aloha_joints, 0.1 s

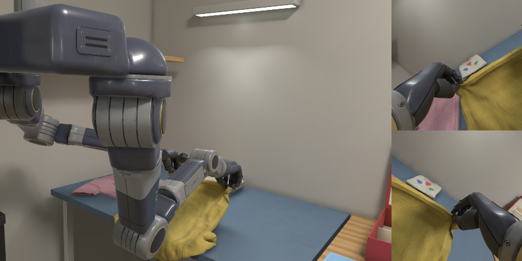R joints -36 31 25 78 -16 -40 6, 664 -34 126, 46 10 -88, 88 8 47, 0, tips 18 46 121, 24 58 126, 4 54 125, -13 49 121, -28 51 109. L joints 46 66 -101 89 -1 -49 85, 646 182 126, 47 -2 -88, -88 -7 -47, 0, tips 14 -51 120, 26 -54 125, 2 -57 127, -13 -49 122, -28 -50 109. Torso joints 582. Base. Camera -274 -618 484, 78 60 -16, 62 -79 4
[0.805, 1.145, -1.761, 1.548, -0.016, -0.848, 1.491, 0.00, 0.014, -0.051, 0.120, 0.026, -0.054, 0.125, 0.002, -0.057, 0.127, -0.013, -0.049, 0.122, -0.028, -0.050, 0.109, -0.624, 0.538, 0.444, 1.358, -0.281, -0.706, 0.108, 0.00, 0.018, 0.046, 0.121, 0.024, 0.058, 0.126, 0.004, 0.054, 0.125, -0.013, 0.049, 0.121, -0.028, 0.051, 0.109, 0.582, 0.000, 0.000, 0.000]

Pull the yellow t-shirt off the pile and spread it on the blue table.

[0.845, 1.143, -1.787, 1.607, -0.031, -0.872, 1.501, 0.00, 0.019, -0.074, 0.107, 0.020, -0.036, 0.117, 0.004, -0.044, 0.120, -0.013, -0.050, 0.122, -0.027, -0.050, 0.109, -0.659, 0.499, 0.455, 1.418, -0.292, -0.729, 0.128, 0.00, 0.020, 0.072, 0.107, 0.020, 0.036, 0.117, 0.005, 0.045, 0.120, -0.013, 0.049, 0.121, -0.028, 0.051, 0.109, 0.581, 0.013, -0.001, 0.000]
